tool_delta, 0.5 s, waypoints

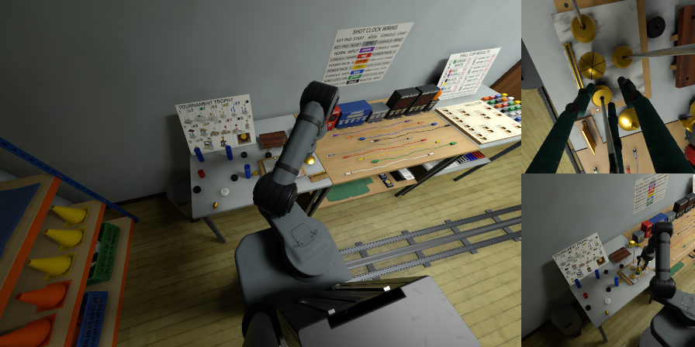R 187 783 589, -13 98 13, -69 -19 70, 54. Base. Head -17 56. Camera 1613, 0 83 56, 100 0 0

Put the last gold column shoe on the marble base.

R500497513500500500511 B500500500
